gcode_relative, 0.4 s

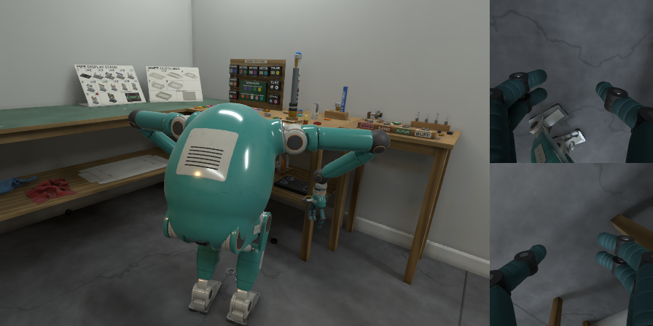R 297 -359 364, -2 0 -100, 84 54 -1, 55, tips 0 -37 145, 12 36 147, -12 35 147. L 302 362 362, 0 0 -100, 84 -54 0, 54, tips 0 36 146, 12 -35 147, -12 -35 147. Base. Camera -993 -399 1074, 90 29 -32, 32 -95 3

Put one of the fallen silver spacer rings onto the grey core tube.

T1 G91 G1 X1.0 Y-0.1 Z-28.0 A0.0 B0.0 C0.0 S55.8
T2 G91 G1 X0.8 Y0.6 Z-27.1 A0.0 B0.0 C0.0 S54.3
